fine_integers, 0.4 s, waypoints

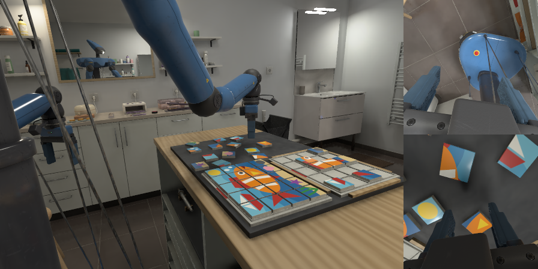R 571 -419 928, 0 0 -100, 100 5 0, 56. L 235 217 911, 0 0 -100, 0 -100 0, 94. Base. Camera -368 -460 1172, 93 25 -25, 25 -97 -6
57148,-41920,92838,-21604,-22789,87,5592,23511,21660,91107,31389,-18,-1,9400,0,0,0

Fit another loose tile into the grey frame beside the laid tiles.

60930,-31613,92380,-16152,-26915,-73,5592,23504,21680,91101,31380,-18,1,9400,-14,-9,-1
